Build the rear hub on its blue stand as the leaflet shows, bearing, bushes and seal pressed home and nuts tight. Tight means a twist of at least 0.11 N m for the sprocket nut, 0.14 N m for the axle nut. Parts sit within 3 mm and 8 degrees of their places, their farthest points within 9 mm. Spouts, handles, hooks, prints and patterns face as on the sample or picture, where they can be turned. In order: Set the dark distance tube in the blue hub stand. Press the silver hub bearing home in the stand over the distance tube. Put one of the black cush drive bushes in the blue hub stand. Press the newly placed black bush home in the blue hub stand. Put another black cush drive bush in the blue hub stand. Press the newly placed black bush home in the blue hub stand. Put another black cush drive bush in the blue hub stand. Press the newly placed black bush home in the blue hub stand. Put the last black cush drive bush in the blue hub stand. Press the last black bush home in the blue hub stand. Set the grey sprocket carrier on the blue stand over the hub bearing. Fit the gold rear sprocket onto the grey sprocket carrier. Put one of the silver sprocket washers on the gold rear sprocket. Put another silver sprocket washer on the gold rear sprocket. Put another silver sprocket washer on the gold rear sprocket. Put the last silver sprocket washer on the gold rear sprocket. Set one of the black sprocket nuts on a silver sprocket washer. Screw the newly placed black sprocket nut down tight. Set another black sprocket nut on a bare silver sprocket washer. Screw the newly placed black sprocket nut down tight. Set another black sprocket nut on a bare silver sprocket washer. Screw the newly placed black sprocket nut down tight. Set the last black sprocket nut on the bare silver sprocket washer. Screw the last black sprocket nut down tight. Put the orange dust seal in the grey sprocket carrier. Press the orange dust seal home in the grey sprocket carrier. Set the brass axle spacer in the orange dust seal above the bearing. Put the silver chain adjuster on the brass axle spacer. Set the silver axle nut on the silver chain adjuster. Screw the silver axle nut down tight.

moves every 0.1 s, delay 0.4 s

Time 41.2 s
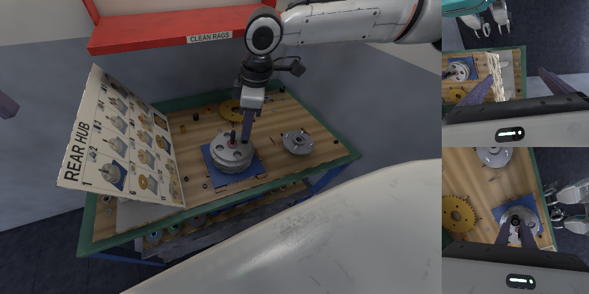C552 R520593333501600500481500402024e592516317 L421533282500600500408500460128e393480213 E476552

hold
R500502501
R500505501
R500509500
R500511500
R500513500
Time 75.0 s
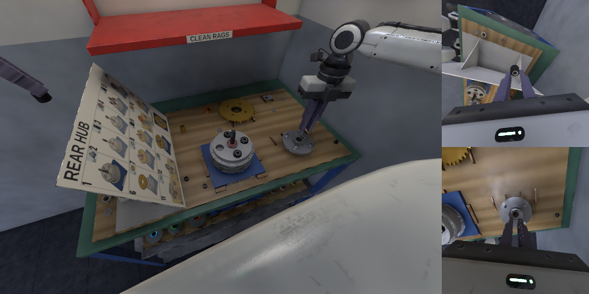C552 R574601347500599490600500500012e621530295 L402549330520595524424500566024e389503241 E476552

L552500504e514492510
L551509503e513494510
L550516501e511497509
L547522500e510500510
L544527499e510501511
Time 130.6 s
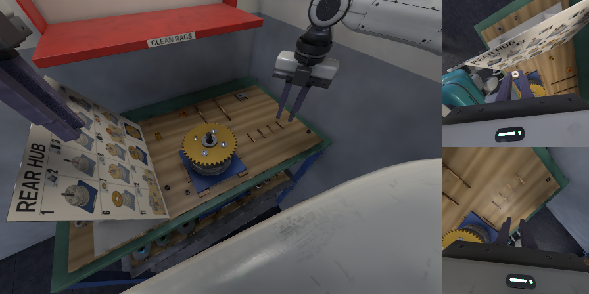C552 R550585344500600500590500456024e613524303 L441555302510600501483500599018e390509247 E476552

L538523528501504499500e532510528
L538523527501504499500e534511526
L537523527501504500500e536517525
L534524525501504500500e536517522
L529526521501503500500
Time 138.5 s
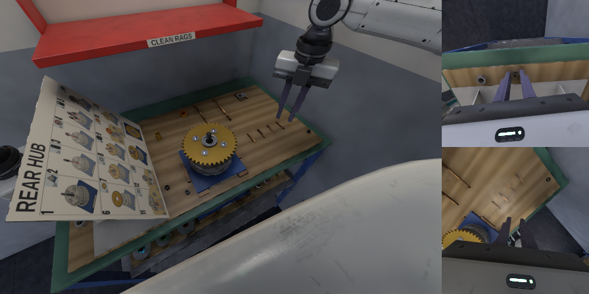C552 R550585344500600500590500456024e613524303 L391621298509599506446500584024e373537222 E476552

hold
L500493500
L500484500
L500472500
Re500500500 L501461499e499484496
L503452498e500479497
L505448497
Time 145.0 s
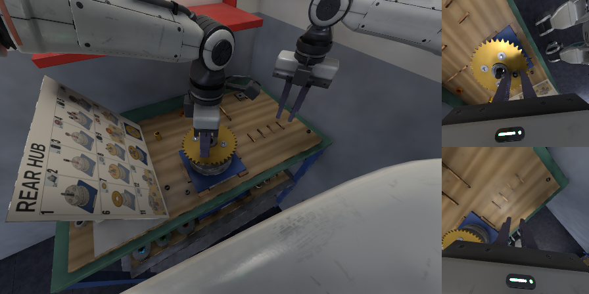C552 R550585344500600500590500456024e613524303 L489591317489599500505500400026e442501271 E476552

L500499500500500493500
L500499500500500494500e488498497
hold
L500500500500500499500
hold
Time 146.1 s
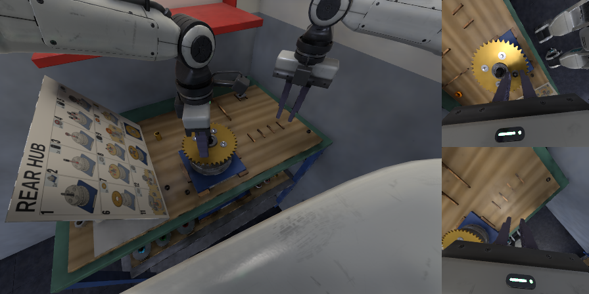C552 R550585344500600500590500456024e613524303 L489591317500600500505500400026e435501270 E476552

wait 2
L500500500500514500500
L500500500500529500500
L500500500500541500500
L500500500500549500500e494509503
L500500500500553500500
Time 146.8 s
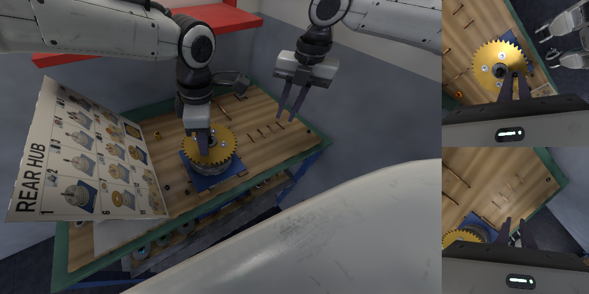C552 R550585344500600500590500456024e613524303 L489591317500600500496500400013e435502271 E476552

L500500500500554500500
L500500500500554500500e494510502
L500500500500553500500
L500500500500553500500e496509502
L500500500500554499500
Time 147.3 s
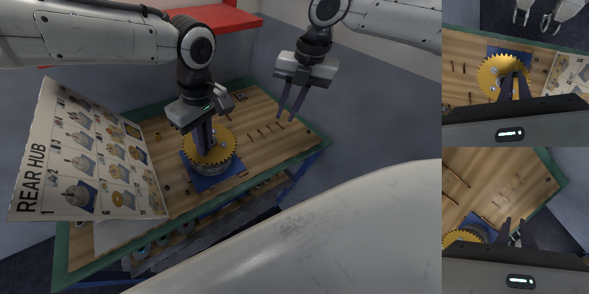C552 R550585344500600500590500456024e613524303 L489591317500600500418500443013e431508273 E476552

L500500500500554500500e497508502
L500500500500554500500
L500500500500554500500e498508502
L500500500500554500500
L500500500500554500500e498507501
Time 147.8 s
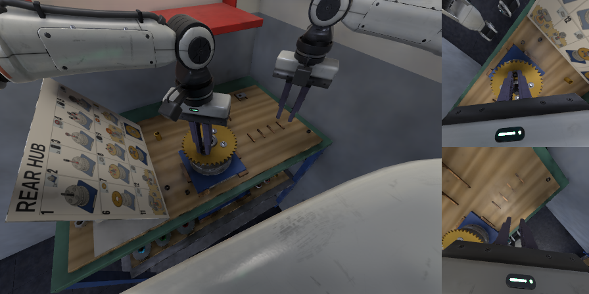C552 R550585344500600500590500456024e613524303 L489591317500600500409500541013e429513274 E476552

L500500500500554500500
L500500500500554500500e499506501
L500500500500553500500
L500500500500553500500
L500500500500554500500e499506501
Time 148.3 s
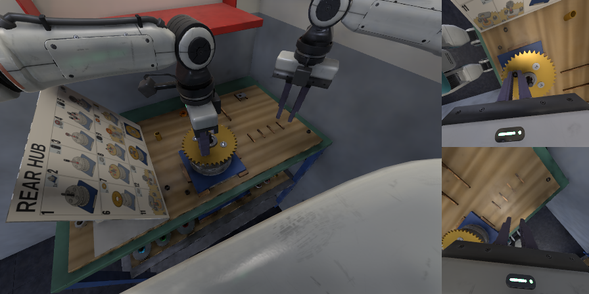C552 R550585344500600500590500456024e613524303 L489591317500600500479500598013e428517275 E476552

L500500500500554499500
L500500500500554499500e498503500
L500500500500554500500
L500500500500554500500
L500500500500554500500e498505500
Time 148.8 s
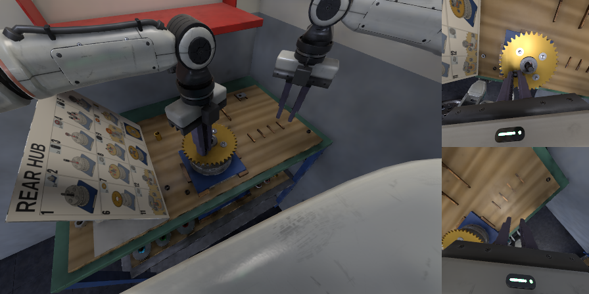C552 R550585344500600500590500456024e613524303 L489591317500600500580500560013e427521275 E476552

L500500500500552500500
L500500500500544500500
L500500500500534499513e499501500
L500500500500519499500
L500500500500506500500
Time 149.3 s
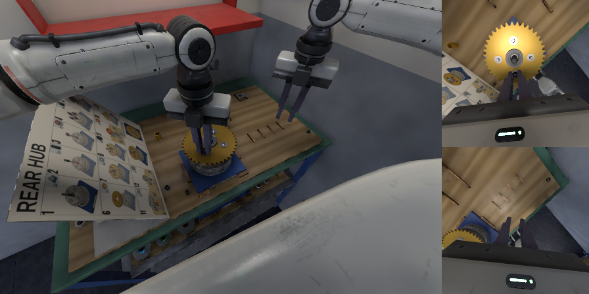C552 R550585344500600500590500456024e613524303 L489592317500600500593500462013e427524276 E476552

hold
L500500500500497500500
L500500500500482500500
L500500500500465500500
L500500500500454500500e500495499
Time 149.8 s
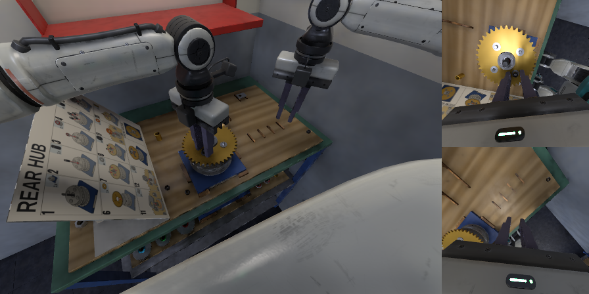C552 R550585344500600500590500456024e613524303 L489592317500600500576500435026e427524276 E476552

L500500500500449500500
L500500500500446500500
L500500500500446500500e502494500
L500500500500446500500
L500500500500446500500
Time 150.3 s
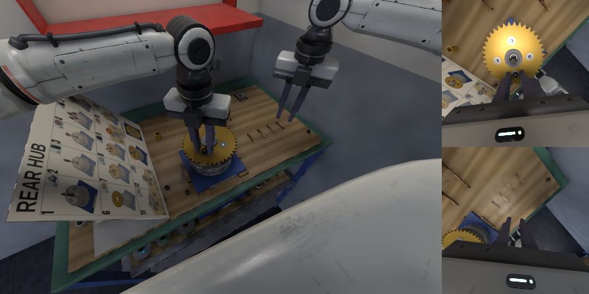C552 R550585344500600500590500456024e613524303 L489591318500600500599500486026e427523276 E476552

L500500499500446500500e501493499
L500499500500446500500
L500499500499446500500
L500500500499446500500e502493499
L500500500500446500500
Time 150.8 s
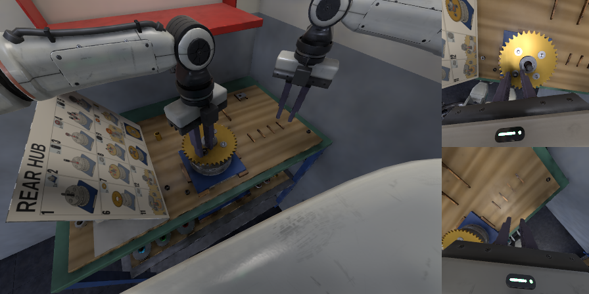C552 R550585344500600500590500456024e613524303 L489592317500600500554500584026e427520275 E476552

L500500500500445500500e501492498
L500500500500445500500
L500500500500446500500e502491498
L500500499499446500500
L500499500500446500500
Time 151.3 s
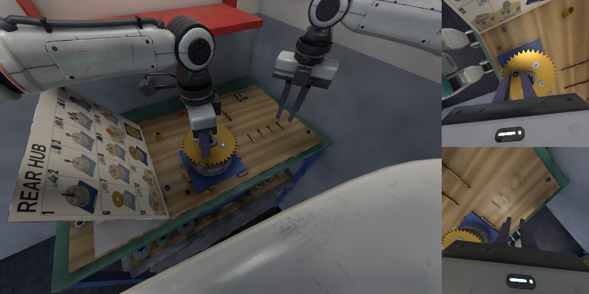C552 R550585344500600500590500456024e613524303 L489592317500600500454500589026e428516274 E476552

L500500500500446500500e504490498
L500500500500446500500
L500500500500446500500
L500500500500446500500e505489497
L500500500500446500500
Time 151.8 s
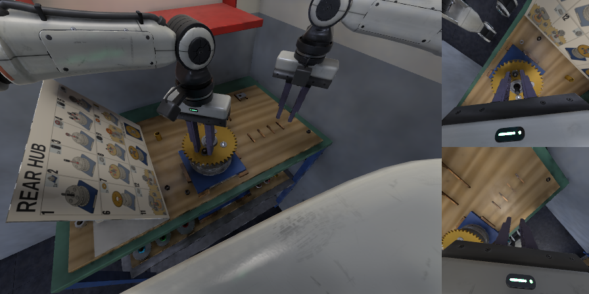C552 R550585344500600500590500456024e613524303 L489591317500600500401500515026e429513274 E476552

L500499500500447500500e505489497
L500500500500451499500
L500500500500459500500e505491497
L500500500500476500500
L501499500500492500500
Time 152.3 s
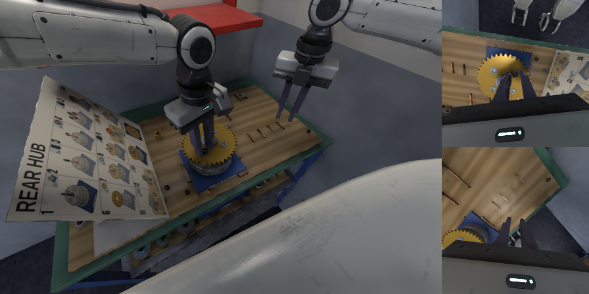C552 R550585344500600500590500456024e613524303 L489591317500600500437500423026e432507272 E476552

L500500500
L500500500500500500474
hold
hold
hold
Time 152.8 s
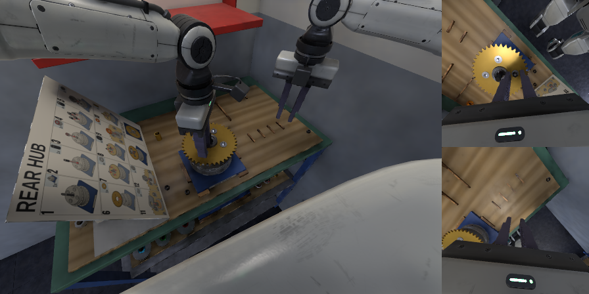C552 R550585344500600500590500456024e613524303 L490591317500600500482500402026e434503271 E476552

L499500500
hold
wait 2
L499500500500518500500
L499500500500537500500
L499500500500547500500e495509503
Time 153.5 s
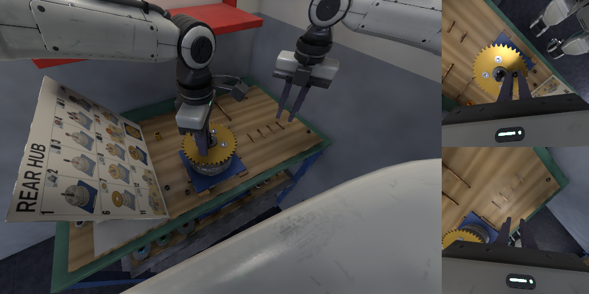C552 R550585344500600500590500456024e613524303 L490591317500600500482500402013e434503271 E476552

L499500500500552500500
L499500500500554500500e496510503
L500500500500554500500
L500500501500554500500e496509502
L500500501500554500500
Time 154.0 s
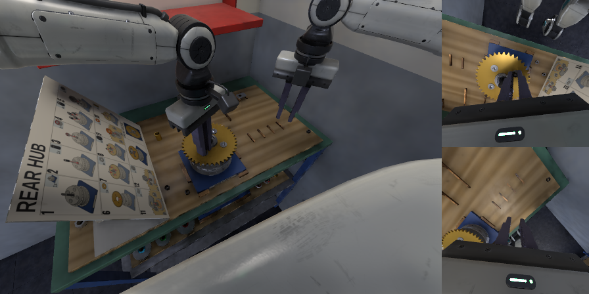C552 R550585344500600500590500456024e613524303 L489591317500600500424500435013e431508273 E476552

L500500501500554500500
L500500501500554500500e497508501
L500501501500554500500
L500501501500554500500e497508501
L500501500500554499500
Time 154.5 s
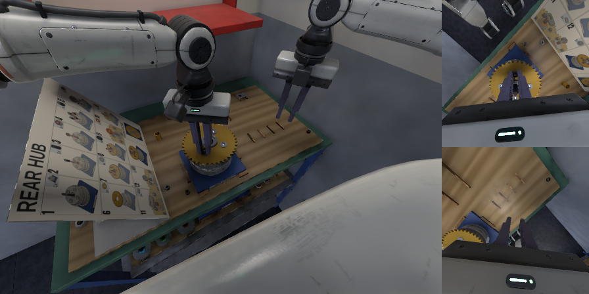C552 R550585344500600500590500456024e613524303 L489591317500600500406500533013e429514274 E476552

L500501500500554499500e498505501
L501501500500554500500
L501501500500554500500
L501501500500554500500e499507501
L501501500500555499500
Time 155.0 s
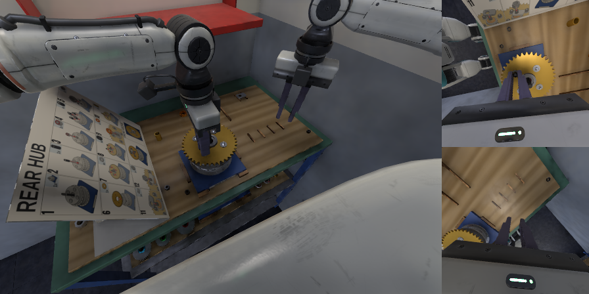C552 R550585344500600500590500456024e613524303 L489591317500600500480500598013e428517275 E476552

L501501500500555499500e499505501
L500501500500554500500
L500501499500554500500
L500501499500554499500e499505501
L500501499500554499500
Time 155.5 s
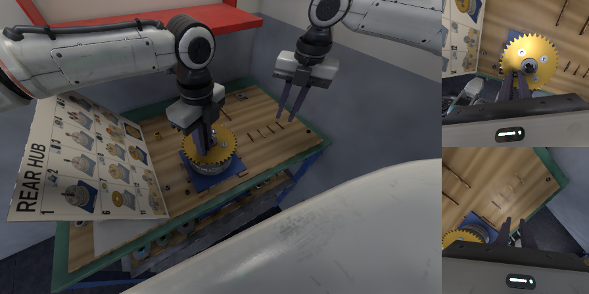C552 R550585344500600500590500456024e613524303 L489591318500600500568500574013e427520275 E476552

L500501499500554500500
L500501499500549500500e499502500
L500500499500541500513
L500500499500525500500
hold
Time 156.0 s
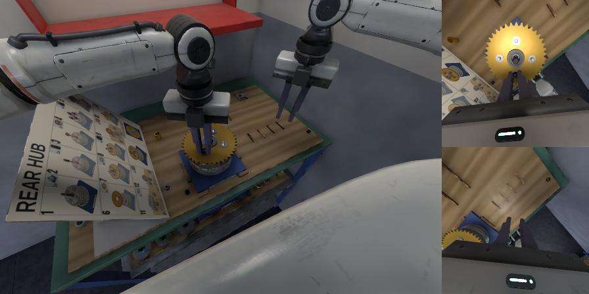C552 R550585344500600500590500456024e613524303 L489591318500600500595500469013e427524276 E476552

hold
L500500500
hold
L500500501500497500500
L500500500500482500500
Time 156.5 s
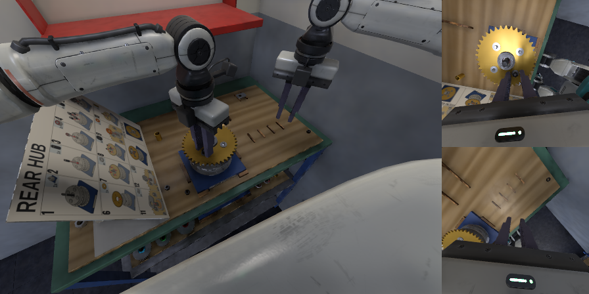C552 R550585344500600500590500456024e613524303 L489592317500600500576500435026e427524276 E476552

L500500500500465500500
L500500500500454500500e501497500
L500500500500449500500
L500500500500446500500e502494500
L499500500500446500500
L500500500500446500500e501493499
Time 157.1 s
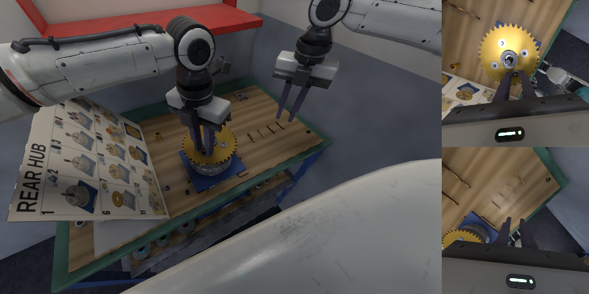C552 R550585344500600500590500456024e613524303 L489592317500600500591500458026e427524276 E476552

L500500500500446500500
L500500500500446500500
L500500500500446500500e501494499
L500500500499446500500
L500500500499446500500e502493499
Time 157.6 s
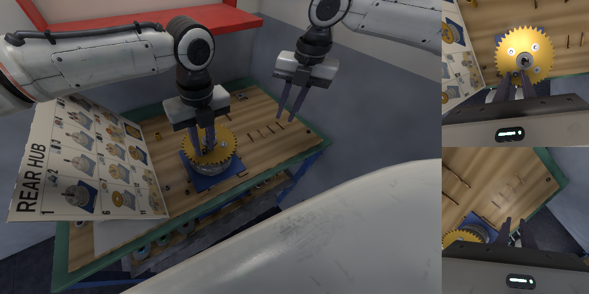C552 R550585344500600500590500456024e613524303 L489592317500600500583500555026e427521275 E476552

L500500500500446500500
L500499500500445500500e501491498
L500500500500445500500
L500500500500446500500
L500500499500446500500e502491498
